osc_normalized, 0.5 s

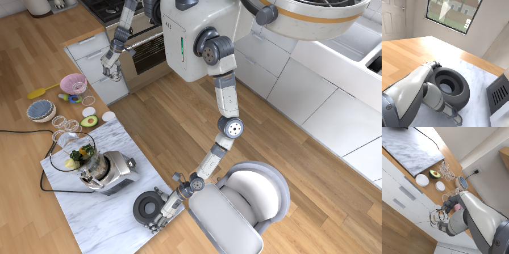R 284 -339 1061, 3 -15 -99, 100 10 1, 29, tips 15 23 124, 24 68 125, 7 66 125, -10 43 55, -22 42 51. L 514 341 965, 56 -62 -55, -76 -64 -6, 96, tips 20 23 118, 23 -125 111, 4 -124 114, -17 -140 103, -31 -125 83. Camera 478 535 1825, -34 -38 -86, -77 64 1

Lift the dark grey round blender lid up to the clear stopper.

[0.000, 0.000, 0.000, 0.000, 0.000, 0.000, 0.71, 0.000, 0.000, 0.000, 0.000, 0.000, 0.000, 0.000, 0.000, 0.000, 0.000, 0.000, 0.000, 0.000, 0.000, 0.000, 0.000, 0.000, 0.000, 0.000, 0.000, 0.000, -1.00, -0.028, -0.209, 0.044, -0.005, -0.002, 0.008, -0.005, 0.062, 0.021, 0.000, 0.000, 0.000, 0.000, 0.000, 0.000]
